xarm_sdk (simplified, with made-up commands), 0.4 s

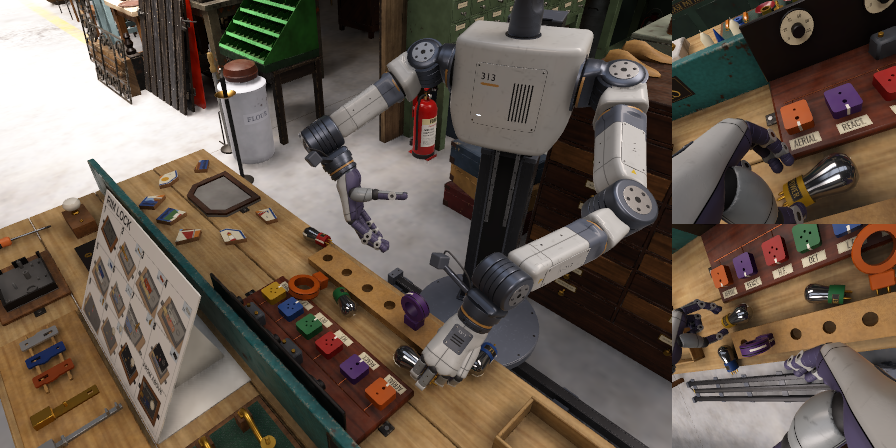R 561 -101 203, -9 97 -23, 38 -18 -91, 96, tips 15 -12 123, 21 106 124, 4 106 125, -13 107 122, -28 104 102. L 741 59 49, -16 -24 -96, -97 21 11, 39, tips 15 -20 124, 24 -74 125, 7 -74 125, -10 -40 66, -22 -39 60. Base. Camera 1260 206 794, -67 -42 -61, -49 87 -6
right.set_servo_cartesian([561.1, -101.2, 203.2, -104.3, -20.5, 10.5])
right.set_gripper_position(850)
right.move_thumb(15.0, -12.0, 123.1)
right.move_index(21.1, 105.7, 124.2)
right.move_middle(4.0, 106.4, 125.3)
right.move_ring(-12.5, 106.7, 121.6)
right.move_little(-28.1, 104.4, 102.2)
left.set_servo_cartesian([740.8, 58.6, 48.7, 173.3, -15.5, -100.1])
left.set_gripper_position(343)
left.move_thumb(15.2, -20.0, 124.3)
left.move_index(23.6, -73.6, 125.5)
left.move_middle(6.7, -73.8, 125.4)
left.move_ring(-10.3, -39.8, 66.2)
left.move_little(-21.7, -38.7, 59.9)
base.move(0.0, 0.0, 0.0)

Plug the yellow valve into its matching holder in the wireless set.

right.set_servo_cartesian([561.1, -101.4, 203.2, -104.3, -20.5, 10.5])
right.move_index(21.1, 105.6, 124.3)
right.move_ring(-12.6, 106.7, 121.6)
left.set_servo_cartesian([738.6, 56.2, 24.7, 173.4, -15.5, -100.1])
left.set_gripper_position(340)
left.move_thumb(15.2, -19.5, 124.4)
left.move_index(23.7, -73.2, 125.4)
left.move_middle(6.8, -73.9, 125.4)
left.move_ring(-10.3, -39.8, 66.1)
left.move_little(-21.2, -38.7, 59.3)
base.move(0.1, 0.2, 0.0)
